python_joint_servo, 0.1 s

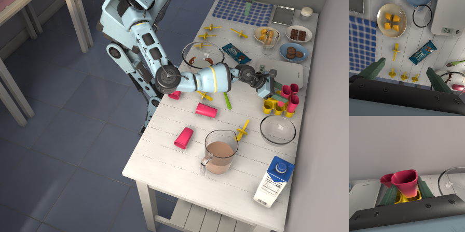R joints 79 40 -61 82 26 -35 44, 734 -254 110, 86 18 -47, 20 -98 -3, 49. L joints 120 37 -85 106 96 -96 70, 475 151 226, 0 0 -100, 0 -100 0, 110. Torso joints 418. Base. Camera 614 -1196 1057, -23 56 -79, 93 36 -1
right.servo_j([1.378, 0.701, -1.060, 1.436, 0.456, -0.617, 0.769])
right.gripper.move(0.049)
left.servo_j([2.097, 0.642, -1.487, 1.857, 1.673, -1.680, 1.224])
left.gripper.move(0.110)
torso.move(0.418)
base.move(0.000, 0.000, 0.000)

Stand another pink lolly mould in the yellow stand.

right.servo_j([1.374, 0.699, -1.062, 1.431, 0.448, -0.609, 0.765])
right.gripper.move(0.046)
